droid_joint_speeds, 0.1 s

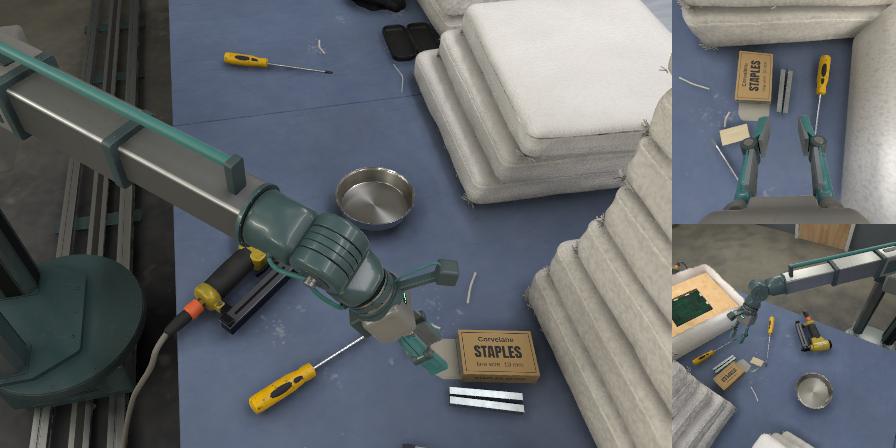R joints 45 88 176 176 17 -54 137, 755 -620 129, 56 -22 -80, -18 -97 15, 36. Torso joints 599. Camera 548 -975 834, 14 64 -75, 98 -21 0

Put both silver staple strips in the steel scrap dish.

[-0.03, -0.13, 0.055, 0.055, 0.15, 0.16, 0.03, 0.62, 0.000]
